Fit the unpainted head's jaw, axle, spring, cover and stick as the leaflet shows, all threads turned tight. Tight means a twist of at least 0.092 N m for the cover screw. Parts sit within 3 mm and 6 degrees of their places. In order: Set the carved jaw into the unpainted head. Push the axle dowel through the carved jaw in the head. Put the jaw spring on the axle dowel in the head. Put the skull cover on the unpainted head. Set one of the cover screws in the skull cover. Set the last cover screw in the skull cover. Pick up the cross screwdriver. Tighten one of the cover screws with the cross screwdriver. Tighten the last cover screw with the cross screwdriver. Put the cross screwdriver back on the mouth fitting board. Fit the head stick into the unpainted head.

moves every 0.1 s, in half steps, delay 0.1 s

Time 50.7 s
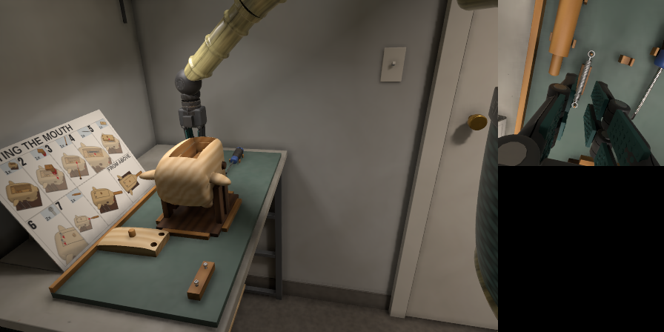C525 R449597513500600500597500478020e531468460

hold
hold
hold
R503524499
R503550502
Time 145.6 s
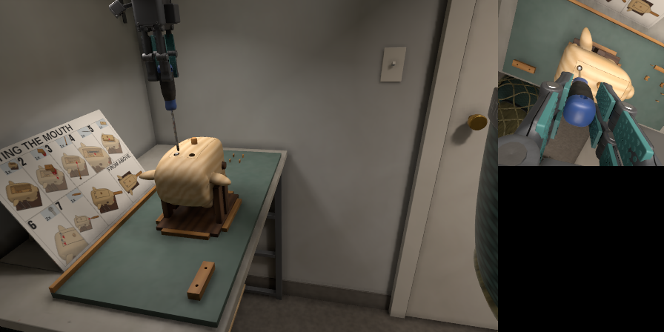C525 R452519429499600500502500600031e562418457

R503498492500394500500
R502500494498392499500e507538526
R502500497498392499500
R502500497497394501500e507532522
R503498495499394502500
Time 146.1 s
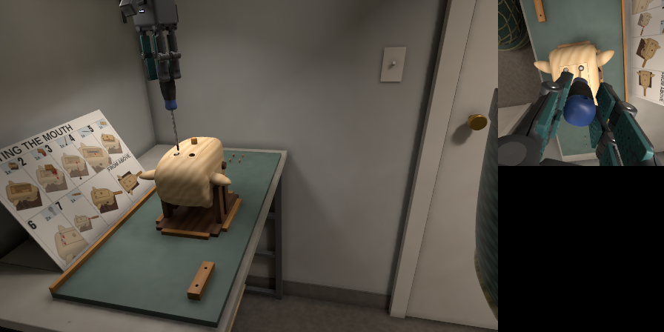C525 R453519428500600500416500554031e563428464

R504498498500398500500e503530517
R504500498500398500500
R503500499500398500500e503528514
R503500499500400500500
R502498501498398499500e501526513
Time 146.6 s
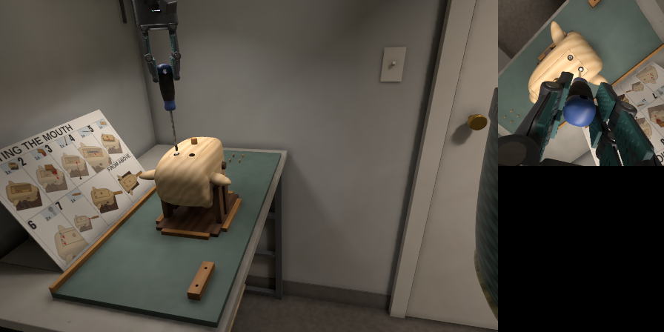C525 R454519428500600499408500460031e565436468

R502498501498398499500
R502500501500400500500e502524511
R502500501500426500500
R500498500500466500500
hold
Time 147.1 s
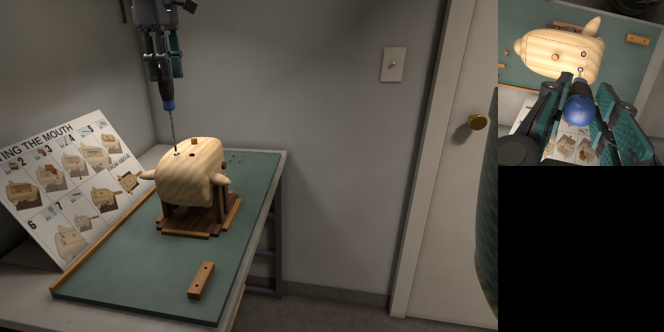C525 R454519429501600500473500404031e565442471

hold
hold
hold
R501502498500502500500
R501504498500504500500
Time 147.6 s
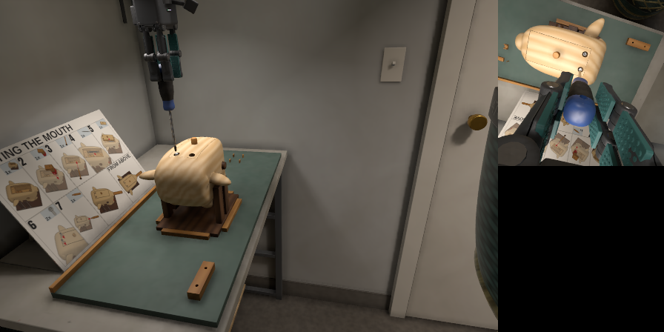C525 R454519429501600500477500403031e565442471

R499506497500504500500
R499506497500506500500
R499508497500510500500
R499508497500522500500
R499506497499554502500e501496498
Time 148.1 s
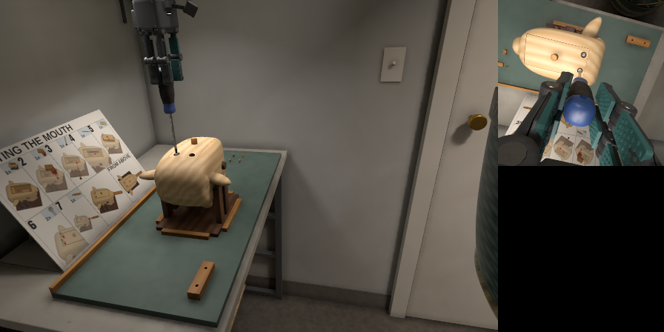C525 R454520429501600499469500405031e565442471

R498506496501586503500
R498506496502602501500e498482492
R497506498502606501500
R497506498502604501500e496478488
R496506499502606501500
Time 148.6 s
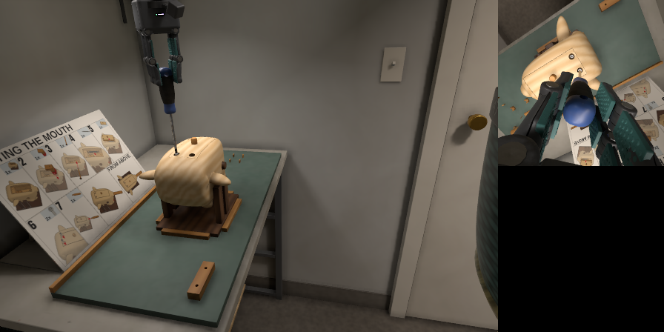C525 R454520428500600499408499460031e564438469

R497506501501604498500e493474486
R496506502501604498500
R496506502502604497500e490472482
R499506502502606497500
R499506502502606497500e488468478
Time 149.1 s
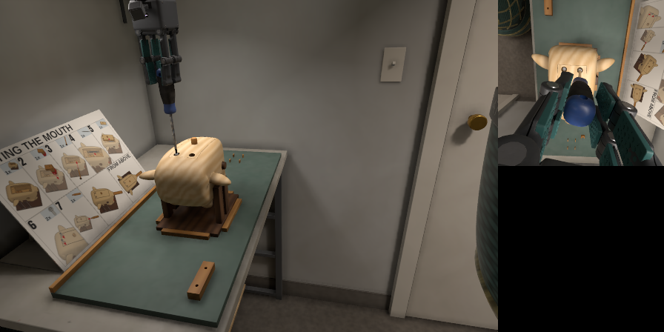C525 R453521428499600499416499554031e563431465

R501506503502606497500
R499506504501610496500e488468475
R499506504499610497500
R502506504501610498500e488464471
R502506504501610498500
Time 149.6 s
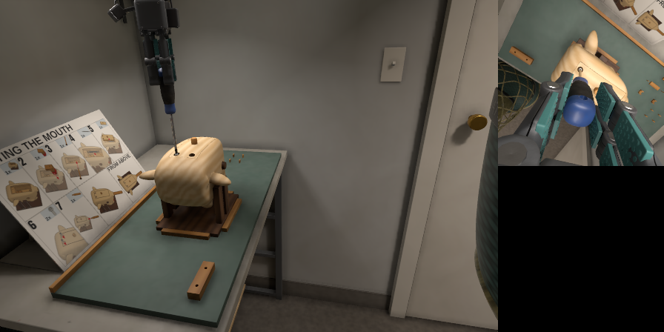C525 R452521429499600500502501600031e561421459

R503506502501610498500e487462465
R505506503501612496500
R505506503499614497500e485456457
R505506503501614498500e483454453
R506506502502616497500e480452446
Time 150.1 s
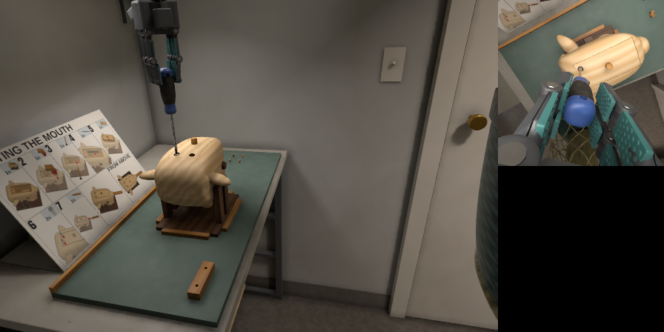C525 R453521430499600499588501548031e559410449

R507506500502616497500
R507506500502614497500e474448433
R504506501502582497500
R503504502503536495500
hold
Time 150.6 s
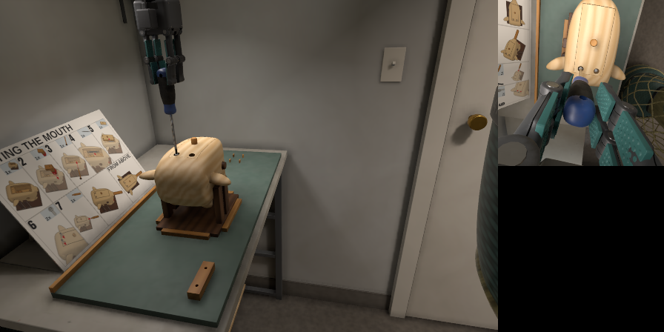C525 R454521430499600499592501461031e556398436

hold
R503496499
R501486498501492498500e506500502
R499486497501454498500e511518527
R497494498501414498500e516536549
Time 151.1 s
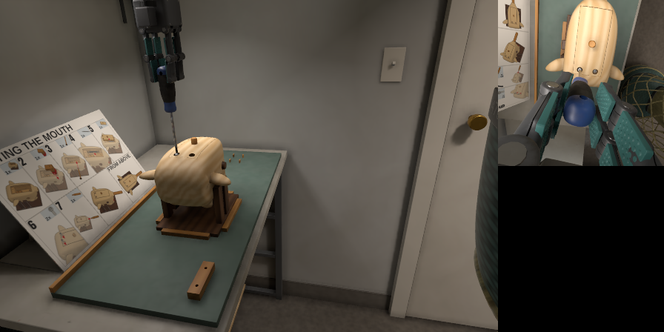C525 R454519430500600500594500467031e556397435

R496500499500398500500
R494500501498394499500e516548556
R495500497498394499500
R497500493497392501500e511546545
R497498493499394502500e510546543
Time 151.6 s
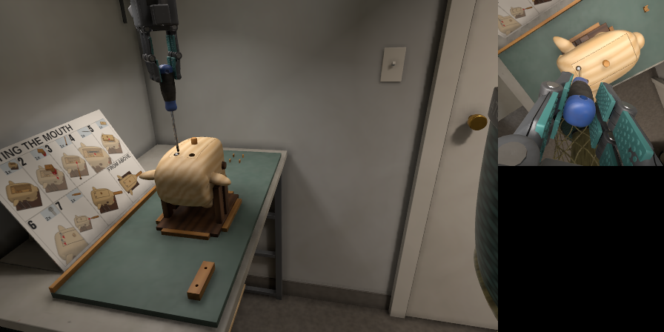C525 R453519430501600500580499560031e559408448

R497498493500394500500
R499500494498394499500e505542532
R497500493498392499500
R499500494500394500500e507538529
R502500494500394500500
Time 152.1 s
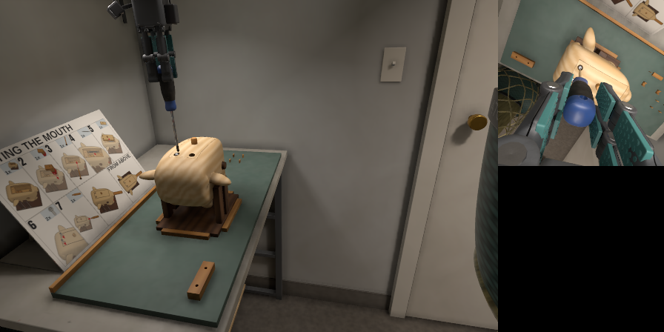C525 R452519429501600500491500600031e561420458

R502500494497394501500e507536526
R503500495498392499500
R503500495500392500500e507534522
R503500495500394500500
R503498495498394499500e507532519
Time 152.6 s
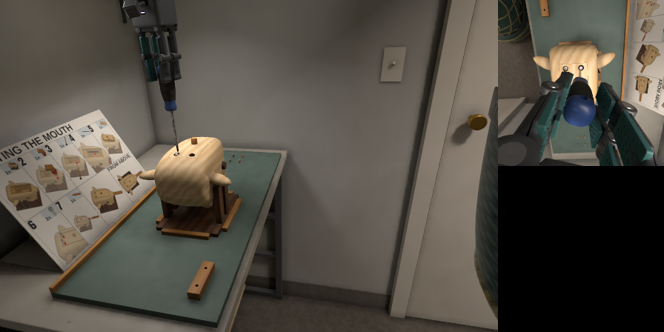C525 R453519428500600500411500545031e563429464

R504498498498398499500
R504500501499398502500e508528517
R504500501499398502500
R503498499500398500500e506526513
R503500499500400500500
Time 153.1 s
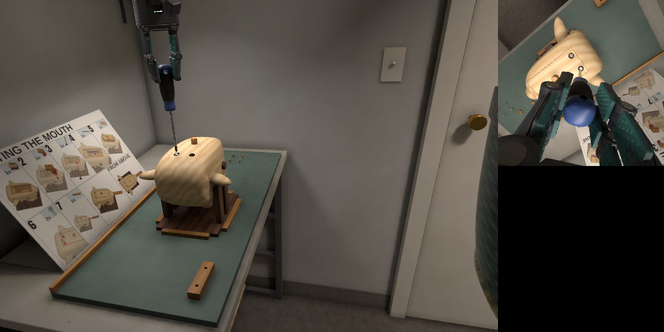C525 R454519428499600500413499451031e565437469

R502500501500398500500e502524511
R502498501498398499500
R502498501498426499500e500518507
R500498500500466500500
hold
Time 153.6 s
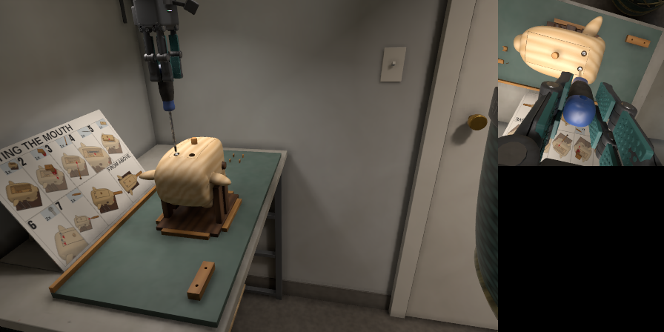C525 R455519429500600499476499403031e566443471

hold
hold
hold
R501504498500504500500
R501510498500508500500
R499512497500514500500
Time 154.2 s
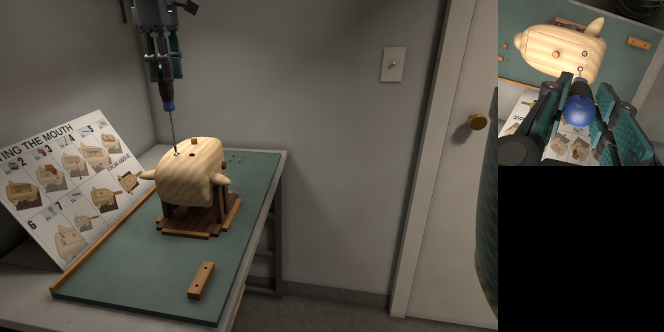C525 R455519429500600500476500403031e566443471

R499510497500522500500
R499506497502554501500e498494496
R498506496502586501500
R497506498500602500500e497482491
R497506498500606500500
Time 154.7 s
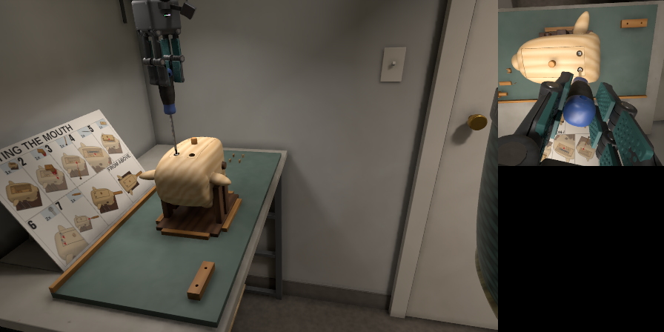C525 R454521428500600500439500421031e565441470

R498506499502606501500e495478490
R498506499502606501500
R497506501501604498500e491476485
R494506501501604498500
R496506502501604498500e489474483
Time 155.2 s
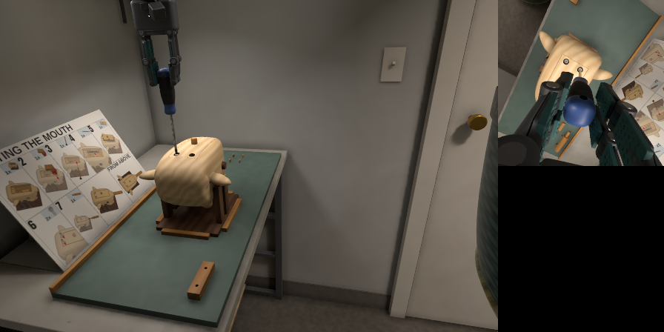C525 R453521428499600500400499508031e564434467

R498506503501606498500
R498506503501606498500e492470480
R499506504501606498500e490472479
R499506504501608498500
R501506506501612498500e490466475
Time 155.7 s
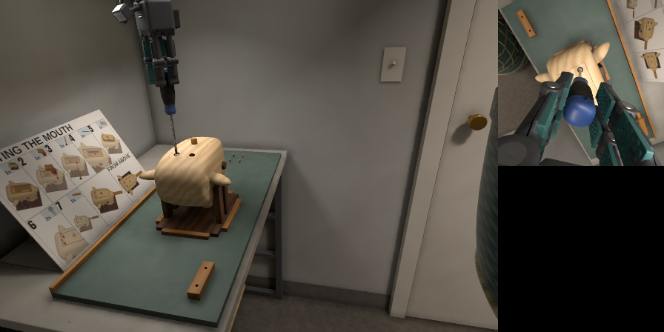C525 R452521428499600500452500587031e562427462

R502506504502612497500
R502506504502610497500e488464471
R502506504501610498500
R504506505501610498500e489460466
R505506503501610498500
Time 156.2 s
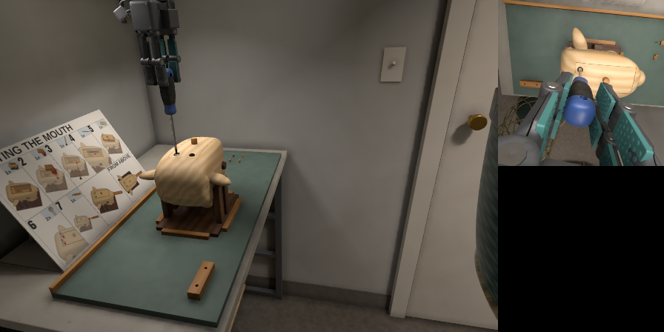C525 R452521430499600500551501586031e561417455

R505506503501610498500e485454457
R506506502502612497500e484454451
R506506502502614497500
R507506500502616497500e477448437
R507506500504586498500
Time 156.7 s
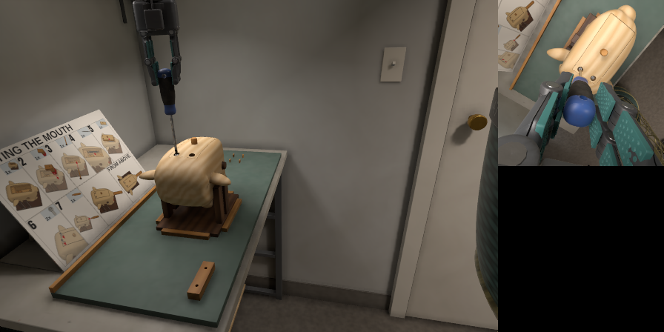C525 R453521431499600499600501498031e558404443

R504506501504538498500
hold
hold
R502496504
R502486501501492498500e505502503
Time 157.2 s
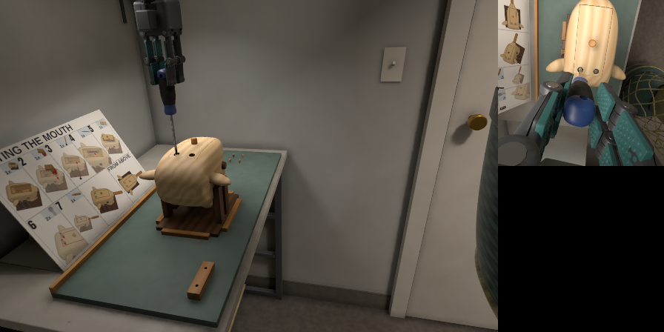C525 R454521430499600499592501460031e556399437

R498486499501454498500e510518525
R497494498501416498500e513536546
R496500499500398500500
R493502500498392499500e512548551
R495500497498392499500
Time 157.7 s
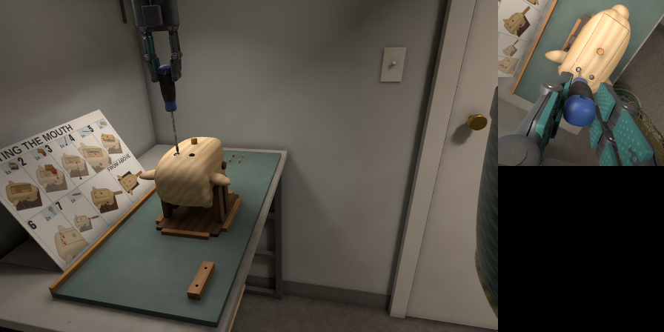C525 R454519431500600501599500513031e559405445

R497498493498394499500e510546543
R498498492500394500500
R497500493500394500500e509544534
R497500493498394499500
R499500494498394499500e505540529
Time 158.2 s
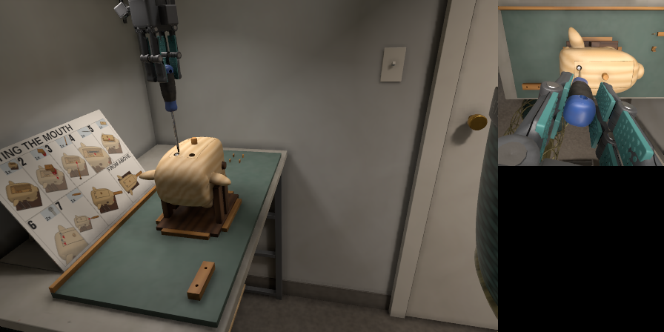C525 R452519430500600501541499591031e561417456

R499500494498392499500
R502500494498394499500e504536524
R503500492500394500500
R502498494499394502500e507532522
R503498495498394499500
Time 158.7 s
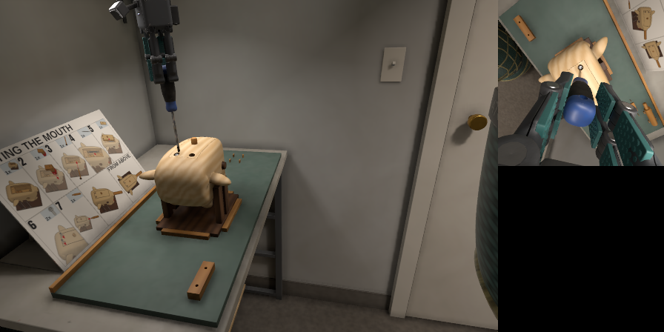C525 R453520429500600501444500583031e562427462

R503500495498394499500e505532518
R504500498500394500500
R504498498500396500500e508528517
R504498498500400500500
R503500499500400500500e506526513
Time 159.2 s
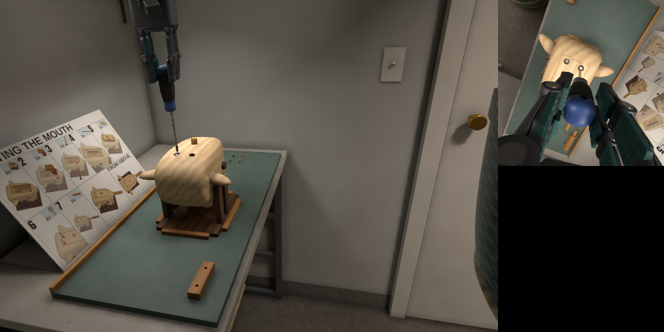C525 R454519428500600501400500497031e564435467

R503500499498398499500
R504500501498396499500e504526512
R502498501500398500500
R502500501500400500500e502524511
R502498501500424500500
